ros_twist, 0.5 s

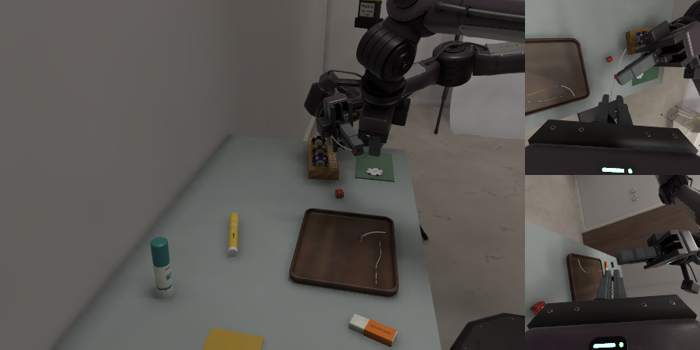R 583 140 134, -43 89 -17, 11 23 97, 4. L 549 176 155, -4 -46 -89, -17 -87 46, 13. Camera 591 947 462, 19 -87 -44, -98 -22 0

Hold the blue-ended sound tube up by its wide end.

right_twist: {linear: {x: 0.000, y: 0.000, z: 0.000}, angular: {x: 0.00, y: 0.00, z: 0.00}}
right_gripper: {position: 0.005}
left_twist: {linear: {x: 0.001, y: 0.000, z: 0.000}, angular: {x: 0.00, y: 0.00, z: 0.00}}
left_gripper: {position: 0.006}
